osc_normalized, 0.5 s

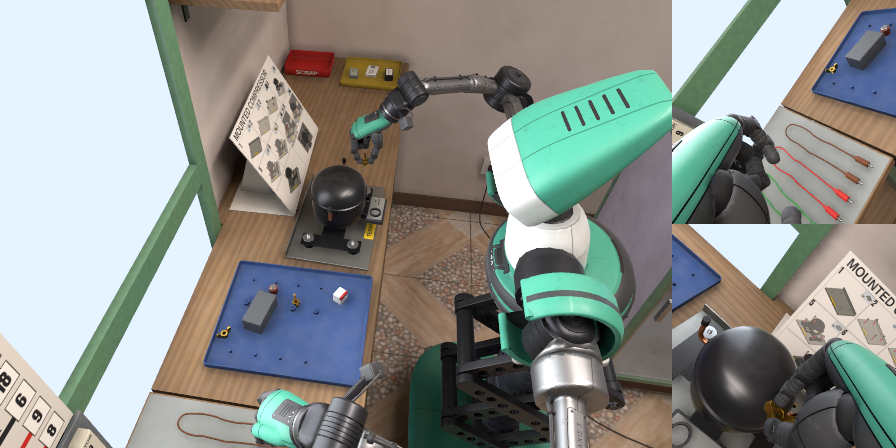R 439 -296 1015, -1 1 -100, 100 10 -1, 4, tips 16 32 125, 16 58 126, 7 45 63, -10 43 57, -22 42 52. L 487 417 1037, 1 0 -100, -87 49 -1, 27, tips 16 -18 106, 17 -76 107, 6 -43 74, -10 -40 66, -21 -39 59. Base. Camera 374 719 1848, 9 -68 -73, -99 -14 0

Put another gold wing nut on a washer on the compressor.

[-0.026, -0.398, -0.588, -0.006, -0.004, -0.307, 1.00, 0.001, 0.002, -0.001, 0.001, -0.006, -0.001, 0.000, -0.008, 0.020, 0.001, -0.010, 0.014, 0.000, -0.002, 0.011, 0.000, 0.000, 0.000, 0.000, 0.000, 0.000, 0.44, 0.000, 0.000, 0.000, 0.000, 0.000, 0.000, 0.000, 0.000, 0.000, 0.000, 0.000, 0.000, 0.000, 0.000, 0.000, 0.000, 0.000, 0.000]
